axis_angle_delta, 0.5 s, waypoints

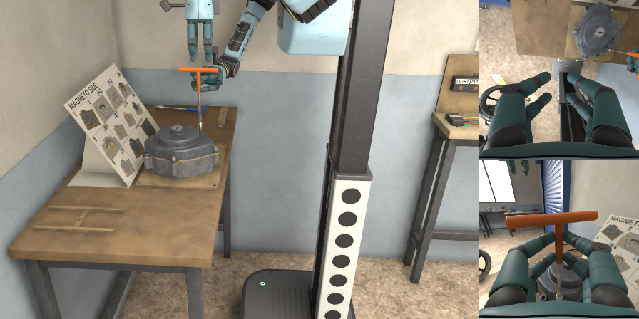R 361 -99 1106, 32 95 1, 95 -32 1, 7, tips 19 -11 130, 19 12 131, -19 12 131, -19 -12 131. L 315 141 1261, 0 0 -100, 9 -100 0, 23, tips 18 19 131, 19 -20 131, -19 -20 131, -19 20 131. Base. Camera 157 1165 1520, 5 -88 -47, -100 -6 0

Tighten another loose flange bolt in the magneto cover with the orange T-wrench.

right position: 0.0 0.0 -0.3; gripper: 0.0; thumb: 0.0 1.3 -0.6; index: 0.0 -2.2 -1.1; middle: 0.0 -2.2 -1.1; ring: 0.0 2.1 -1.0
left position: 0.0 0.0 0.0; thumb: 0.0 0.0 0.0; index: 0.0 0.0 0.0; middle: 0.0 0.0 0.0; ring: 0.0 0.0 0.0
base: 0.0 0.0 0.0
